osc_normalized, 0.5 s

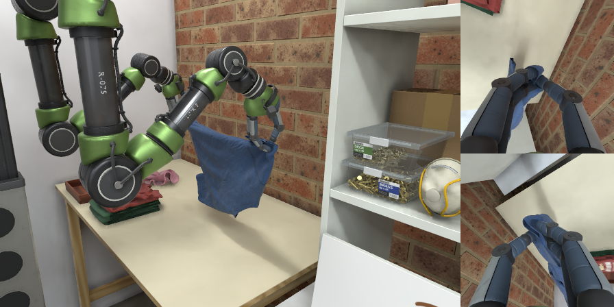R 466 -263 372, 26 5 -96, -90 38 -22, 0, tips 0 -5 146, 12 5 147, -12 5 147. L 515 212 383, 38 0 -92, 90 21 37, 0, tips 0 5 146, 12 -6 147, -12 -4 147. Base. Camera -145 -862 587, 61 75 -27, 77 -63 0

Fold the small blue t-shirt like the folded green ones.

[-0.217, -0.023, -0.144, -0.002, 0.039, 0.000, 0.99, 0.000, 0.000, 0.000, 0.000, 0.000, 0.000, 0.000, 0.000, 0.000, -0.105, -0.049, -0.142, 0.000, 0.000, 0.000, 1.00, 0.000, 0.000, 0.000, 0.000, 0.000, 0.000, 0.000, 0.000, 0.000, 0.000, 0.000, 0.000]
